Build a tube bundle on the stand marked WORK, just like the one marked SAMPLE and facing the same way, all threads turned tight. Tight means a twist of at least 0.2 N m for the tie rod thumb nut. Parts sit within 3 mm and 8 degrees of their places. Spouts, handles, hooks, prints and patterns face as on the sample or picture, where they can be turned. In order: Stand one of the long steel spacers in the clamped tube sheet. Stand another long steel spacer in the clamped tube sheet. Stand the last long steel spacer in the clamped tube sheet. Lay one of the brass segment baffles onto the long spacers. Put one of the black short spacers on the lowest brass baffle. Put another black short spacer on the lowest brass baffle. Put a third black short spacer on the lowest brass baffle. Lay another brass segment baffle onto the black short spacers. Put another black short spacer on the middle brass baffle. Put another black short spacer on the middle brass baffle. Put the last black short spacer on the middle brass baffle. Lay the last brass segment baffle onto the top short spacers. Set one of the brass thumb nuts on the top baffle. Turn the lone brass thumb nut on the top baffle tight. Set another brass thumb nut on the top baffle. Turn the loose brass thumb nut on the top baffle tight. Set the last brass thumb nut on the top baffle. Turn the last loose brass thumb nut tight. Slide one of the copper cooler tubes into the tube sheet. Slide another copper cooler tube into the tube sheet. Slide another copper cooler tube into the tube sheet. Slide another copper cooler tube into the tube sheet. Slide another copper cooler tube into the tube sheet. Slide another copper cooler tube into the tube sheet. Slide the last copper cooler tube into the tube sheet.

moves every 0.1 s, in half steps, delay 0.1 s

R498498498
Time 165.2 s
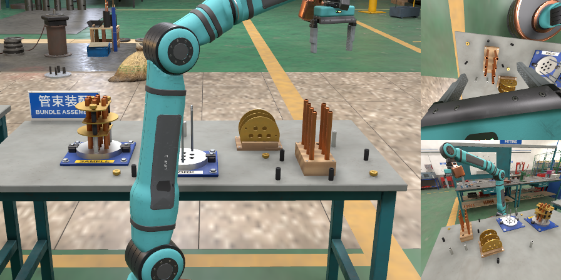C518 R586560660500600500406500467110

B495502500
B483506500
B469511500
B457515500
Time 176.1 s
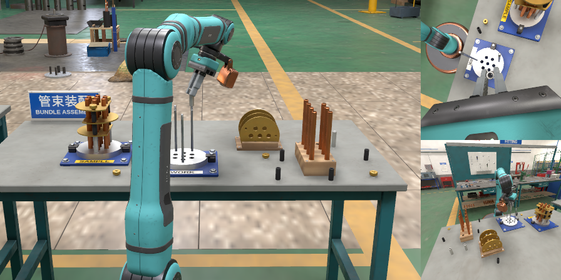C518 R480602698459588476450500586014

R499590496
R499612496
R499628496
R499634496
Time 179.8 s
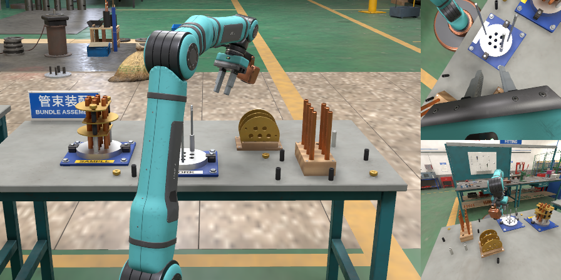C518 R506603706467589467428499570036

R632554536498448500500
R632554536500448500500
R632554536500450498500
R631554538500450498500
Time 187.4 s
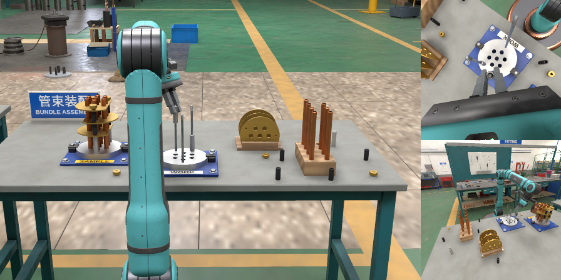C518 R468620698536588470436500423015

R498612498
R500582498
R500554498
R500528498
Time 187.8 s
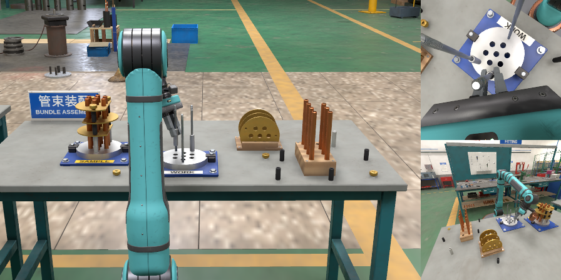C518 R468639698536588469436499423015

hold
hold
hold
R500498498500500500511
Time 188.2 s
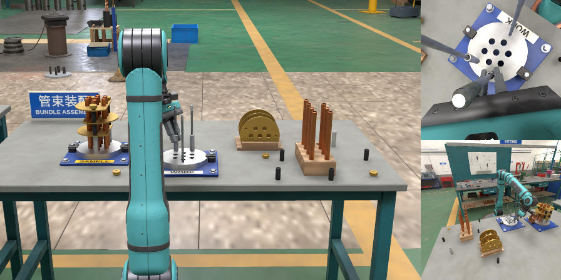C518 R468643698536588470436500423015

hold
hold
R498498498
R498494500
R498478500
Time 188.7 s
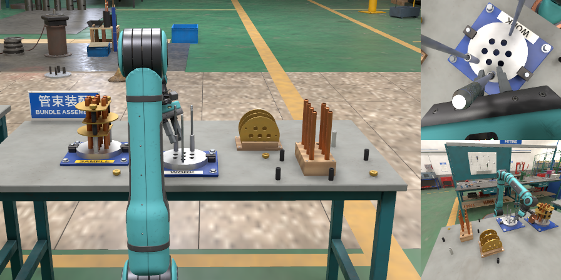C518 R468643698536588470436499423026

R500454498
R500420498
R501390496
R498368498
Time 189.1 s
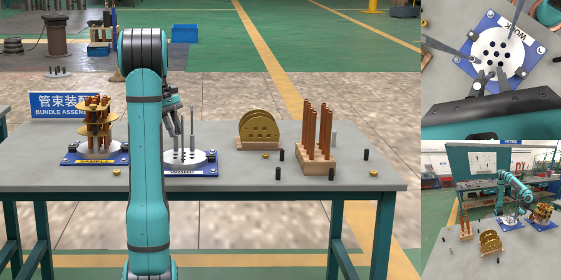C518 R468636698535589470436500423026

R500358498
R502354498
R511358498500500498510
R540376501
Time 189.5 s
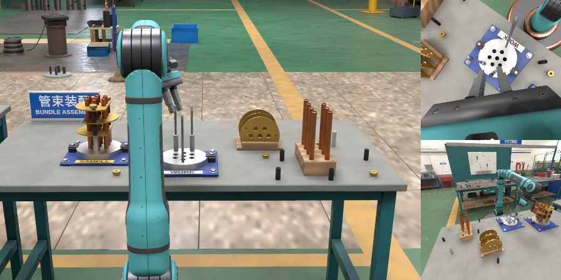C518 R469614698535589470436500423027

R574400505
R607438514
R629474517500502500500
R638504521500504500500
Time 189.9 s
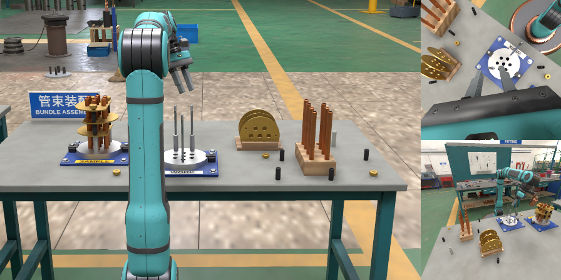C518 R480599700536589470436500423036

R642520524500506500500
R642530526500508498500
R639536527500508498500
R639540527500508498500
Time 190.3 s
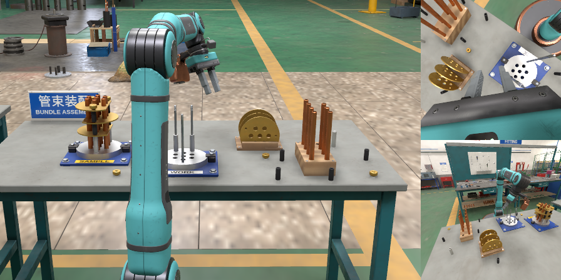C518 R499602703534589469434499425036

R637542529500508498500
R637544529500508498500
R637544531500508498500
R637544531500508498500
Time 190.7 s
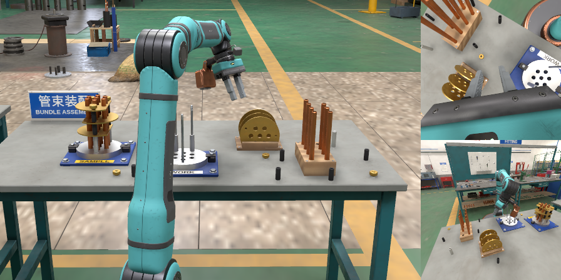C518 R521608708533589468430500428036

R636544533500510498500
R636544533500510498500
R636544533500508498500
R634542535500508498500
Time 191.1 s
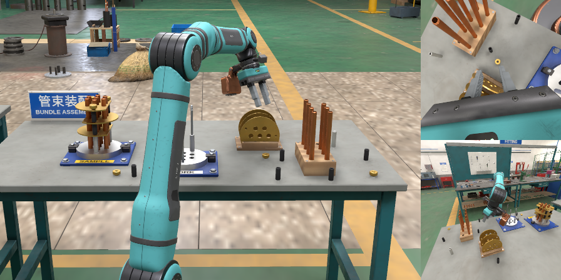C518 R543615713531589466426500432036

R634542535
R634542535500504498500
R636542535
R636542535
